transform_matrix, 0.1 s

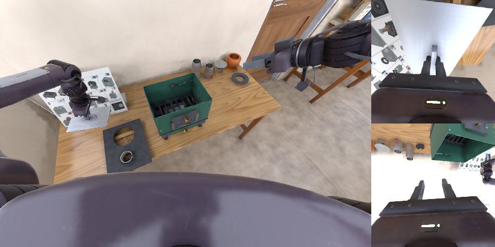R 534 -207 490, 58 59 -57, -71 70 0, 45. L 473 559 183, -9 34 -94, -98 -21 2, 12. Base. Camera 122 5 755, 50 2 -87, 4 -100 0
right matrix: -0.395 -0.715 0.577 0.534 -0.408 0.699 0.587 -0.207 -0.823 -0.003 -0.568 0.490; gripper: 0.045
left matrix: 0.188 -0.978 -0.090 0.473 -0.917 -0.208 0.341 0.559 -0.352 0.018 -0.936 0.183; gripper: 0.012
base: 0.000 0.000 0.000

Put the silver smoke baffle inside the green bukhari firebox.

right matrix: -0.395 -0.715 0.577 0.534 -0.407 0.699 0.588 -0.208 -0.823 -0.003 -0.568 0.489
left matrix: 0.110 -0.992 -0.063 0.498 -0.931 -0.125 0.342 0.528 -0.347 0.021 -0.937 0.219; gripper: 0.000
